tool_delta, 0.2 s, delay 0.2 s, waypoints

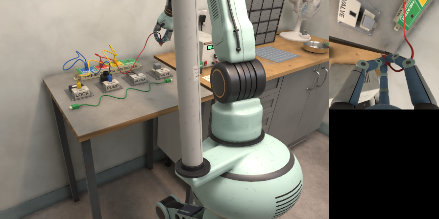R -1 367 1253, -23 90 36, -49 -43 76, 4, tips 0 -4 145, 12 6 146, -11 6 146. Base. Camera 1317, 1 52 86, 100 -3 0

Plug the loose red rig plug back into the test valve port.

R528449486501499500496t500512493i481491489m519490488 B500500500
